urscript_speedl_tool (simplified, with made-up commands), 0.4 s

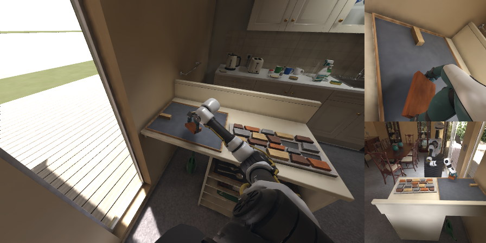R 82 498 597, 0 100 0, -43 0 90, 82, tips 15 0 125, 24 98 126, 6 96 125, -9 40 58, -21 40 52. Base. Head -38 36. Camera 1463, 1 61 79, 100 -2 0

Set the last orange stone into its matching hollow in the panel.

speedl(in_tool([-0.059, 0.020, -0.001, 0.01, 0.00, 1.26]), a=5)
rq_move(75)
set_thumb([0.000, 0.000, 0.000])
set_index([0.000, 0.000, 0.000])
set_middle([0.000, 0.000, 0.000])
set_ring([-0.001, 0.007, -0.004])
set_little([-0.002, 0.004, -0.004])
set_base([0.000, 0.000, 0.000])
set_head([0.00, 0.00])
